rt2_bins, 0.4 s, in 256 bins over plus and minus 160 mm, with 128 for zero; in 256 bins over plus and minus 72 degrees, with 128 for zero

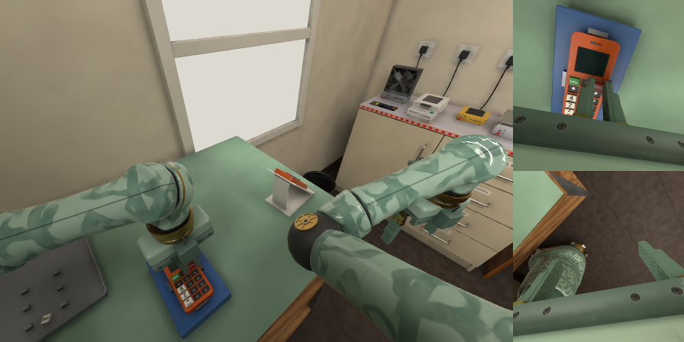R 402 -424 47, 0 0 -100, 2 -100 0, 110. L 434 70 50, 0 0 -100, 50 -87 0, 13. Base. Camera 204 -18 461, 75 -17 -63, -21 -98 0

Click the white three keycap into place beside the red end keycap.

0 128 128 128 128 128 128 0 128 128 128 128 128 128 190 128 128 128
